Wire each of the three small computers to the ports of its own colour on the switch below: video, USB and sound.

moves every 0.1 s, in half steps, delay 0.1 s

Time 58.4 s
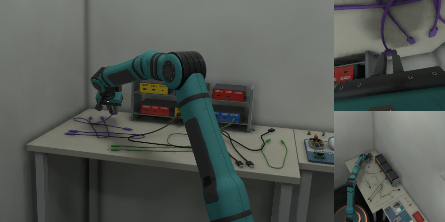C515 R445632738512577562402500519014

R527520619
R524522611
R519528588
R513534557
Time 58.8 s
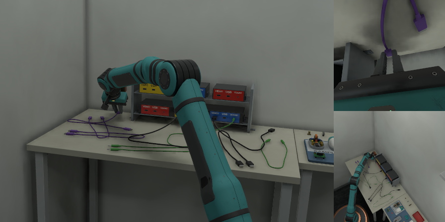C515 R449636756512578562402500519014

R507526527
R504514509502500500511
R502504502
hold
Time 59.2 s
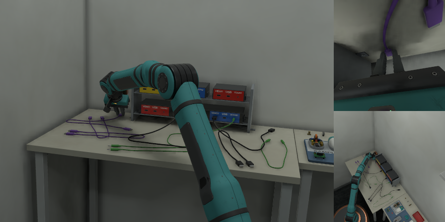C515 R450640762512577562402500519025

hold
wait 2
R502476498500500500505
R501452494
R500424471500508502500
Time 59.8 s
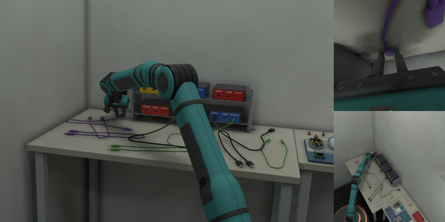C515 R450640762513577563402500519027

R501408443500518502500
R499410404498532500500
R497420373498542500500
R496432352498548501500
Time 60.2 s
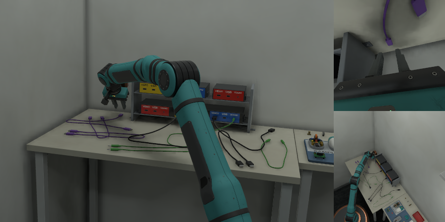C515 R450628755517577561404499527030

R497436343498552501500
R498440338498552501500
R497440336496554502500
R496440335497556502500
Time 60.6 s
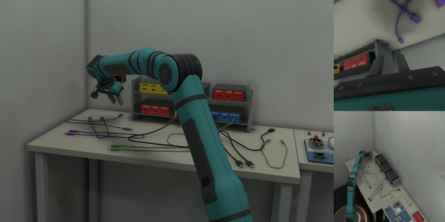C515 R449618732531578554414499551030

R498438334496558501500
R501440338496564501500
R507440346496570501500
R510446361496574502500
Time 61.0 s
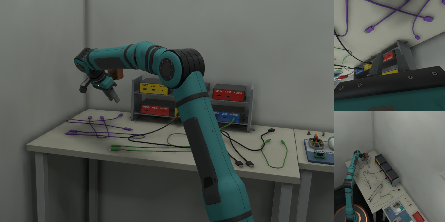C515 R448609707545579542433499574030

R517452378496578502500
R520458398496578502500
R524464416496578503500
R526472433497578503500
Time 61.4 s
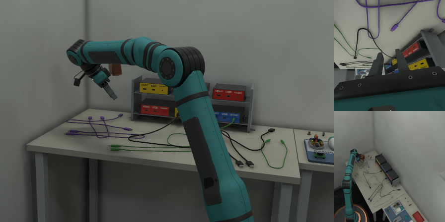C515 R450602688556580520467499594030

R528484451497576503500
R532516488499566504500
R533548527500554502500
R532576560498534502500
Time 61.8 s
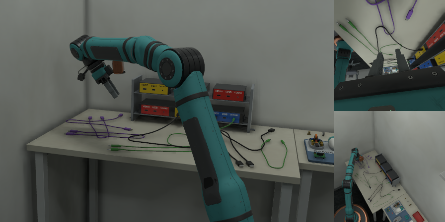C515 R454599680558582497506499600030

R528590579498520500500
R525590585
R523586583
R520572571
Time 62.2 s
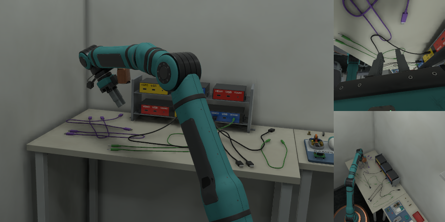C515 R459612690556582488521500598030

R516554554
R511532530
R507514515
hold
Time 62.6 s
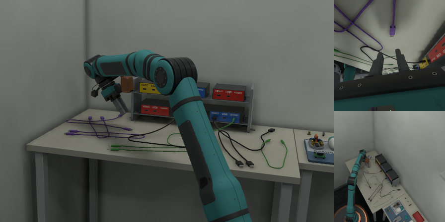C515 R461622700556582487522501598030

hold
hold
hold
R502508502498498492500
R503522505497498484500
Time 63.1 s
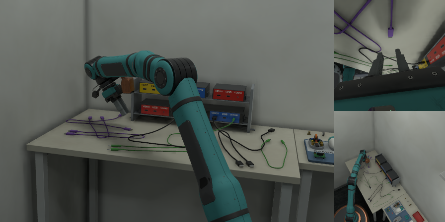C515 R461623701556582487522500598030

R505542511494496471500
R507554515494496462500
R509560514494496462500
R510562510496498470500
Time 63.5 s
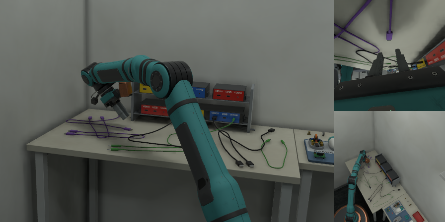C515 R462629703566574486520500598030

R511554504
R510544500498500490500
R507526497
hold
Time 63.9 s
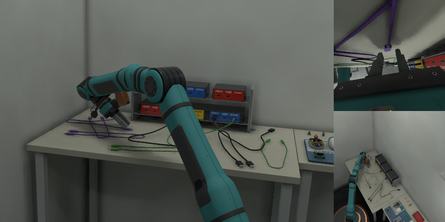C515 R463638704575565486519500598030

hold
hold
R502498500500500502469
hold
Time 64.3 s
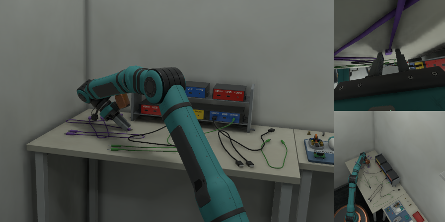C515 R464640704575564485519500598030

hold
hold
hold
hold
R502478498502498510500
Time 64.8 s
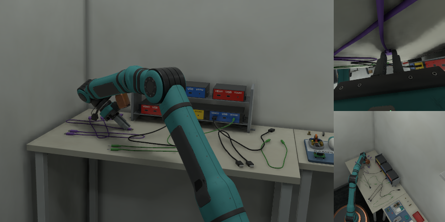C515 R464640704575565485519500598014

R504458499503494516500
R518434500503476514500
R539424501501454504500
R559424503501436494500
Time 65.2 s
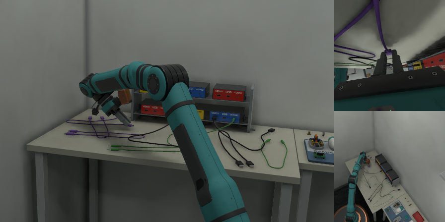C515 R465634704572569490513500599014

R577428505503426488500
R596440503504422488500
R614450503503418492500
R626460501503416496500
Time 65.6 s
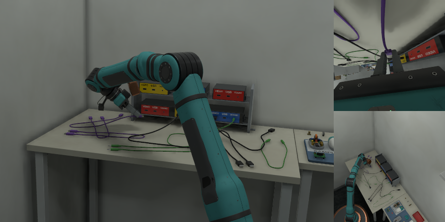C515 R477624705573565519475500597014

R633466498503416499500
R636470494502416501500
R636472494500416500500
R636472491500418500500
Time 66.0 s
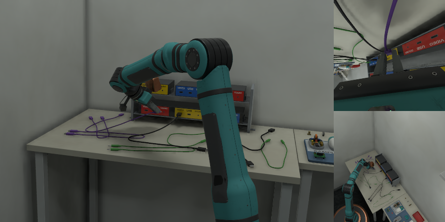C515 R497619706559565549436500577014

R633474493500418500500
R631482499501420502500
R621496510503426501500
R594524531503446501500
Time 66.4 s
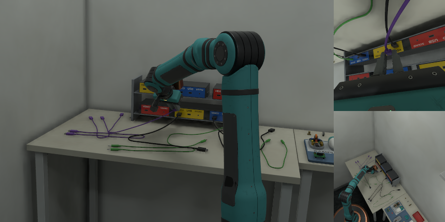C515 R518616706532565568410500543014

R564548551
R537556557
R523550552
R513530532500498500500
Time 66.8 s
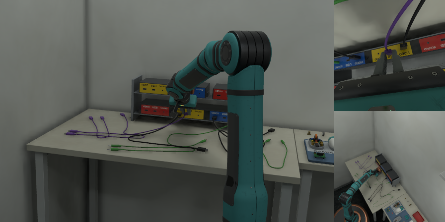C515 R528623713519565574403500526014

hold
R505504505
hold
R502498500
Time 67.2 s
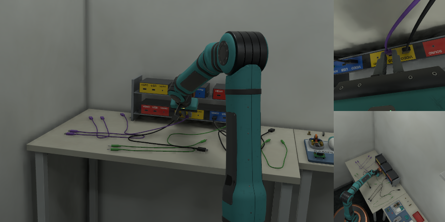C515 R529626716519565574403500525014

hold
R501496498502500500500
R502496501504498499500
R504496507506496499500
R505498511
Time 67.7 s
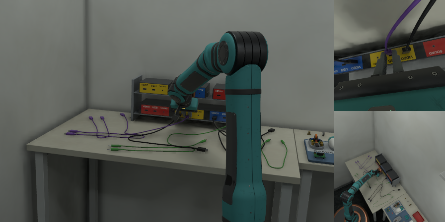C515 R529626716519564574403500525014

R505498513
R503496514
R503496514
R503496514
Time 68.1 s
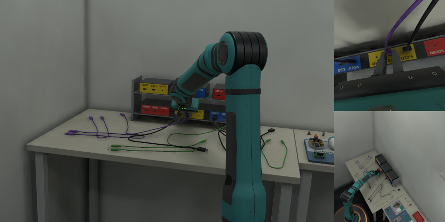C515 R529626719518563576403500523014

R506498515
R506498517
R507498521
R508498523
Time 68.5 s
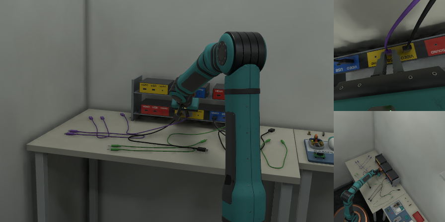C515 R530626720518564575403500523014

R508498525
R507498521
R506498517
R505498511
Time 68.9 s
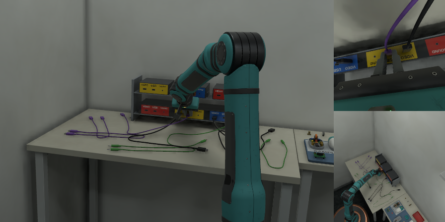C515 R530626721518564574403500523014

R503498503
R502498501
hold
hold
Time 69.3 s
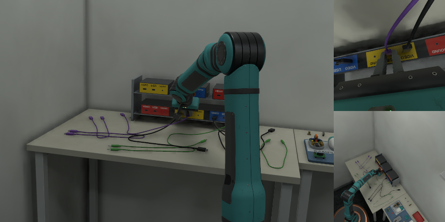C515 R530626721518564575403500523014

hold
R501496498500500500500
hold
hold
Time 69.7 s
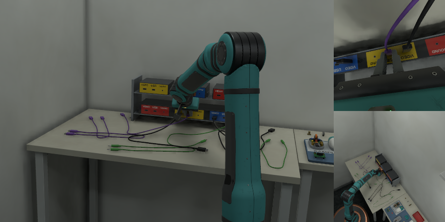C515 R530626721518564575403500523014

hold
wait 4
R501496498500500500510
hold
hold
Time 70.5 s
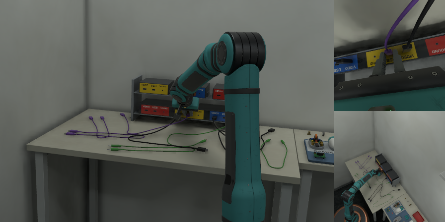C515 R530626721518564575403500523024

hold
R501494494
R498480482502500500500
R494466465
R485448429
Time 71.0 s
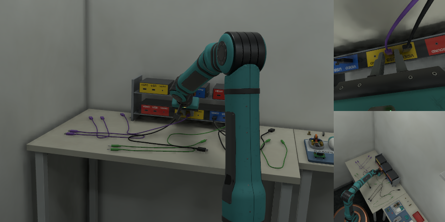C515 R530625720518564575403500523024

R474440397502496500495
R454446377502480500500
R438458375500462500500
R431476396498448500500
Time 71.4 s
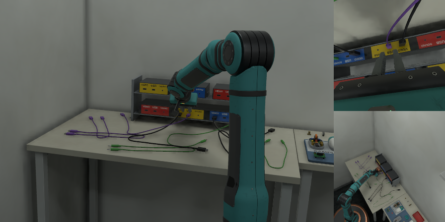C515 R526617708516563576402500521019

R433488417498442500500
R437496437500442500500
R444498448500446500500
R449498456500452502500
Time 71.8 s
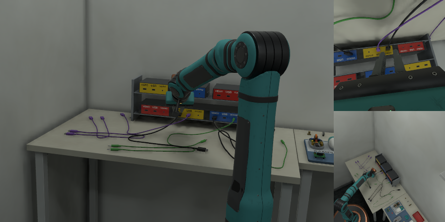C515 R515615693495564577400501493019

R453498459500456502500
R455498460500456502500
R455496459502456501500
R453496457502454501500
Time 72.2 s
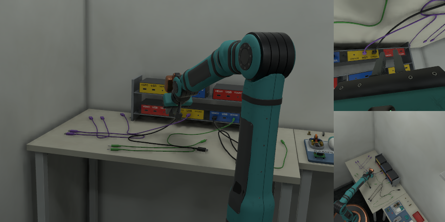C515 R508615687476564573405500468019

R451496455500454500500
R443498447500446500500
R433496436500436500500
R423496427501426503500
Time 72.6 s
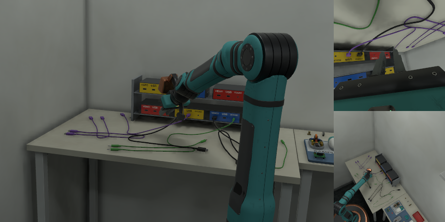C515 R500616680459564565416501446019

R420496421500420503500
R418496418500418503500
R418496415500418500500
R421498414500418500500
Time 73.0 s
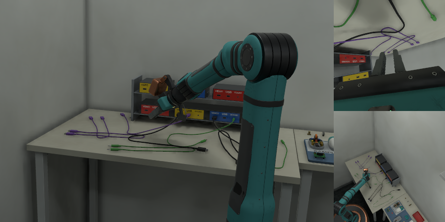C515 R488616668437564544443501418019

R423502412500418500500
R424516415498422501500
R425532420498426501500
R436544438498444500500
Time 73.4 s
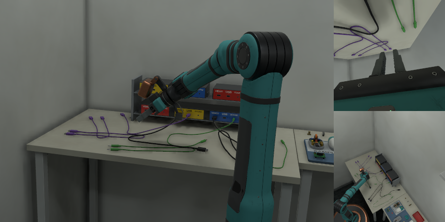C515 R476616656425564514482501402019

R451550460498464500500
R470538478
hold
R496508494
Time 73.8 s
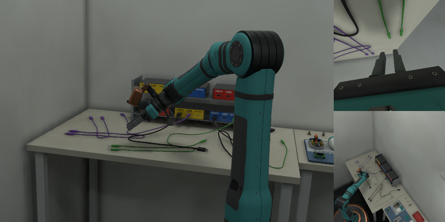C515 R467623648423564496506501400019

R500502496
hold
hold
R482514497
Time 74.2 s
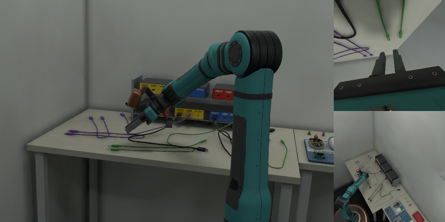C515 R466625648423564494507500400019

R462532495
R444556492500502500500
R438570491
R448570492
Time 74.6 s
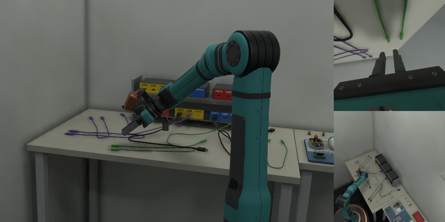C515 R462629647424564495507500400019

R466558494
R484538497
hold
hold
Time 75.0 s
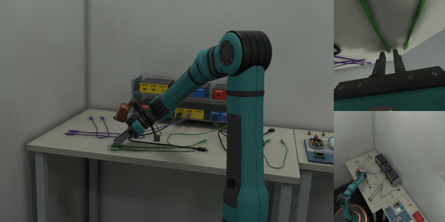C515 R455639647424564495507500400019

R500500498
hold
R500498498500500500480
hold
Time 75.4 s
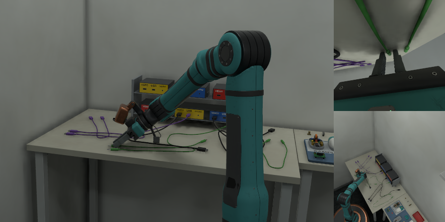C515 R455640647423564495507500400019

hold
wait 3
R502476498500502500500
R506454502500508500500
R519436513500526500500
